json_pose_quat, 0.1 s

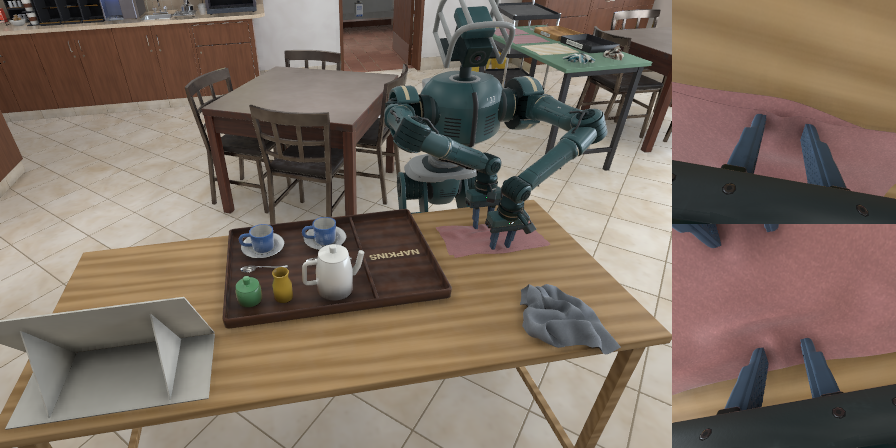R 333 -5 15, 13 1 -99, 1 -100 0, 35. L 448 6 15, -12 0 -99, 1 -100 0, 37. Base. Camera 1500 -610 863, -83 9 -56, 13 99 -4
{"right": {"position": [0.333, -0.005, 0.015], "rotation": [0.003, -0.998, -0.004, -0.063], "gripper": 0.035}, "left": {"position": [0.448, 0.006, 0.015], "rotation": [0.000, 0.998, 0.007, -0.060], "gripper": 0.037}, "base": [0.000, 0.000, 0.000]}

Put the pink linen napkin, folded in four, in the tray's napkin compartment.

{"right": {"position": [0.333, -0.005, 0.012], "rotation": [0.004, -0.998, -0.004, -0.062]}, "left": {"position": [0.447, 0.007, 0.012], "rotation": [0.005, 0.998, 0.007, -0.061], "gripper": 0.034}}
